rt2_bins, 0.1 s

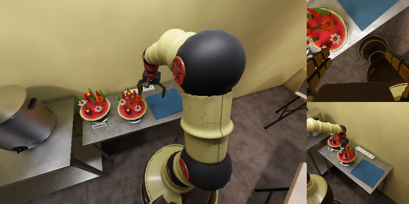R 457 -162 358, 0 0 -100, -79 -61 0, 132. Camera 35 146 982, 47 -36 -80, -60 -80 0

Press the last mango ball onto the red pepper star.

1 128 128 128 128 128 128 0
